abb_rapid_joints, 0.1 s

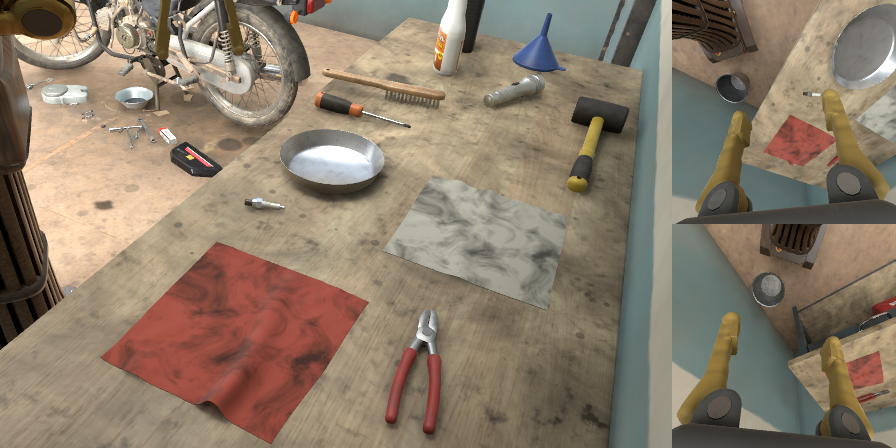R joints 132 12 86 90 130 95 -102, 364 7 250, 0 0 -100, 0 100 0, 100. L joints 154 -13 -61 103 30 -76 -65, 331 455 230, -1 0 -100, -1 100 0, 89. Torso joints 340. Camera 1127 341 543, -72 32 -61, 34 94 8
T_ROB_R: MoveAbsJ [131.8,12.1,85.9,90.4,129.9,94.6,-101.5], vmax, fine, tool0;
T_ROB_R: g_MoveTo 100.0;
T_ROB_L: MoveAbsJ [154.0,-12.7,-61.3,103.1,30.2,-76.2,-64.7], vmax, fine, tool0;
T_ROB_L: g_MoveTo 88.7;
Set_torso [340.3];

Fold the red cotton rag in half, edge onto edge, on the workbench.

T_ROB_R: MoveAbsJ [131.8,12.1,85.9,90.4,129.9,94.6,-101.6], vmax, fine, tool0;
T_ROB_L: MoveAbsJ [150.1,-15.0,-58.5,101.7,35.9,-74.3,-56.3], vmax, fine, tool0;
T_ROB_L: g_MoveTo 79.7;
